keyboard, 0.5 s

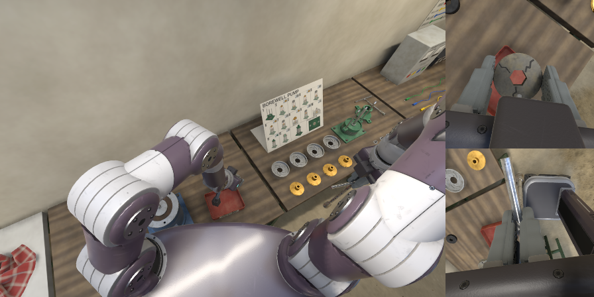R 389 580 261, 0 100 0, 23 0 -97, 9. L 45 803 379, 31 85 43, 81 0 -59, 57. Base. Camera 1060, 0 84 55, 100 0 0

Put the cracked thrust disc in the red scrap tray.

R> x9 L> x10 B 11 -42 -8.4
